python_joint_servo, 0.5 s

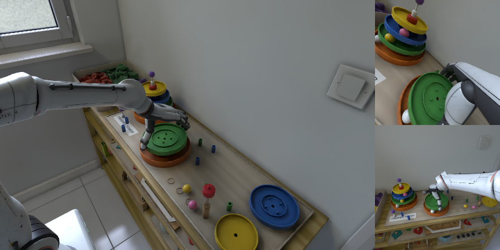R joints -22 -4 119 -26 34 15, 565 188 74, 1 -2 -100, 99 17 1, 136, tips 21 -33 164, 30 168 164, 6 170 164, -18 165 163, -39 157 139. Torso joints 348. Base. Camera 215 -412 663, 50 62 -61, 79 -61 2
arm.servo_j([-0.380, -0.070, 2.081, -0.450, 0.589, 0.268])
arm.gripper.move(0.136)
arm.move_thumb(0.021, -0.033, 0.164)
arm.move_index(0.030, 0.168, 0.164)
arm.move_middle(0.006, 0.170, 0.164)
arm.move_ring(-0.018, 0.165, 0.163)
arm.move_little(-0.039, 0.157, 0.139)
torso.move(0.348)
base.move(0.000, 0.000, 0.000)

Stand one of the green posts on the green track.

arm.servo_j([-0.379, -0.101, 2.032, -0.437, 0.674, 0.202])
arm.move_thumb(0.021, -0.041, 0.160)
arm.move_index(0.030, 0.171, 0.160)
arm.move_middle(0.006, 0.173, 0.161)
arm.move_ring(-0.018, 0.173, 0.156)
arm.move_little(-0.041, 0.169, 0.128)
